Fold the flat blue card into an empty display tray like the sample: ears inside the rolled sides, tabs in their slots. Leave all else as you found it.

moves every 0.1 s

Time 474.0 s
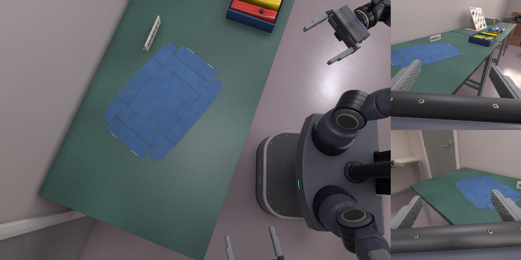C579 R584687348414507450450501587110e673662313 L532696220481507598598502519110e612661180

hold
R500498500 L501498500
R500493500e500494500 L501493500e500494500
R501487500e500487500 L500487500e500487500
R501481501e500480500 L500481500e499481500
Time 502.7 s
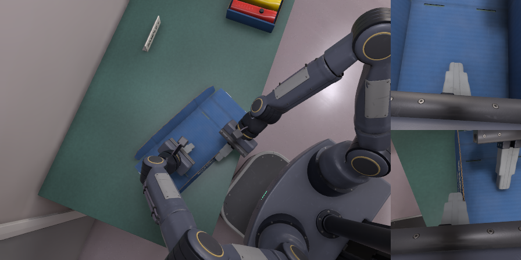C579 R514732272444564447431500573000e592634326 L493741283542581540568500427000e497635216

R489503512
R492503508
R496502505
R498500502
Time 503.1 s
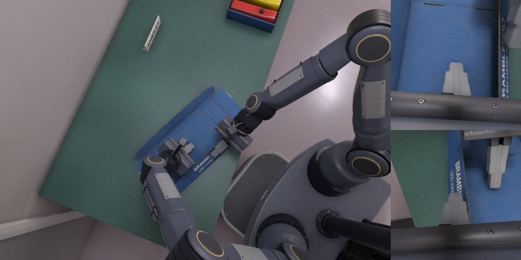C579 R511733275444564447431500573000e589635325 L493741283543581540568500427000e497635216

hold
hold
R509499497500499500500
R520499493501498499500
R532500491502498499500
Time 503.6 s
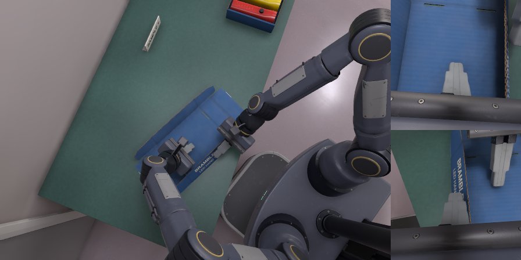C579 R515733274445565447430500572000e591634325 L493741283543581540568500427000e497635216

R538500493502497499500
R543503506502497498500
R545505519502496498500
R541505527502496498500
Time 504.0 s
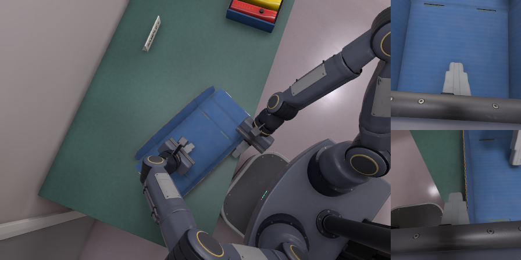C579 R531734275449567447428499569000e602630325 L493741283542581540568501427000e497635216

R536505528502496497500
R529505526502497497500
R522504524502498498500
R503498526
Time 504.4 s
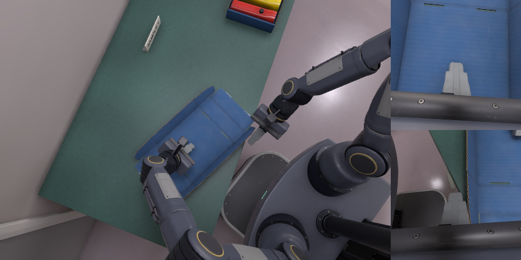C579 R543736286453570447425500566000e609626322 L493741283542581540568500427000e497635216

R484492529
R471489523500499500500
R467490513
R465492501
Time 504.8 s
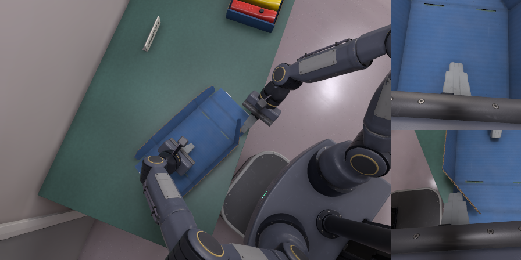C579 R534733295454570446424500565000e605626321 L493741283542581540568500427000e497635216

R465494491
R469497482
R476501478
R485504474
